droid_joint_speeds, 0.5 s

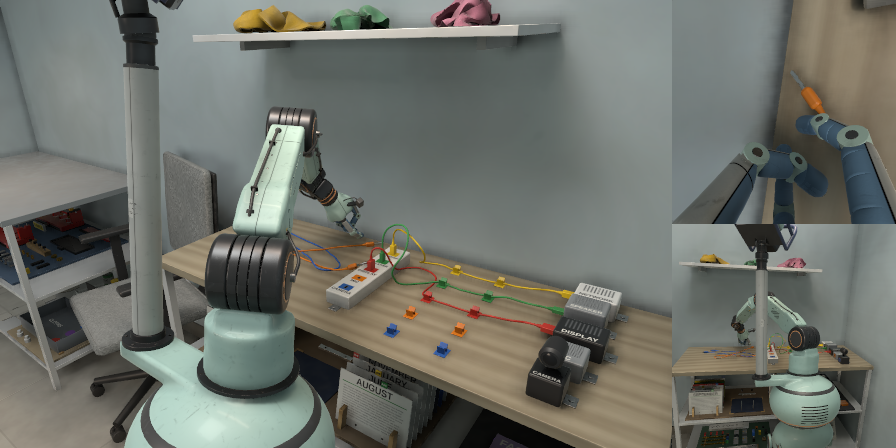R joints -32 52 68 121 -45 99, 647 265 47, 56 -29 -77, -69 35 -63, 33, tips 0 29 102, 19 11 147, -20 11 147. Torso joints 228. Base. Camera -486 -518 622, 73 57 -37, 60 -80 -3

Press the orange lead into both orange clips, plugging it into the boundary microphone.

[-0.03, 0.05, -0.04, 0.10, -0.30, 0.33, 0.76, 0.000, 0.000, 0.000, 0.000, 0.000, 0.000, 0.000, 0.000, 0.000, 0.000, 0.000, 0.000, 0.000]
